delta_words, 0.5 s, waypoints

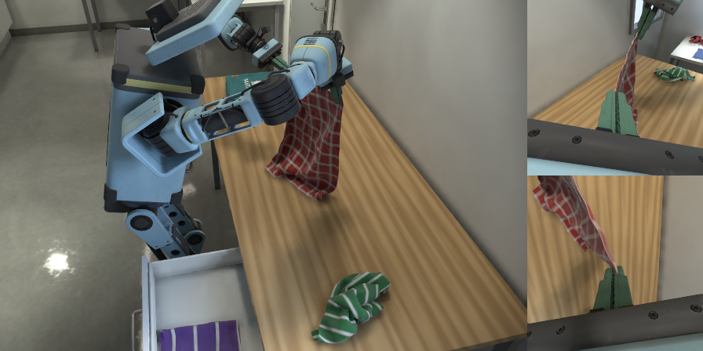R 236 688 1209, 28 94 18, 88 -32 36, 2. L 87 693 1420, 74 34 -58, -66 24 -71, 2. Base. Camera 1893, 0 64 77, 100 0 0

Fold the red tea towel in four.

R right 29 down 36 away 11 tipaway 1 tipright 2 close 2 L right 36 down 35 away 17 tipaway 0 open 1 B500500500
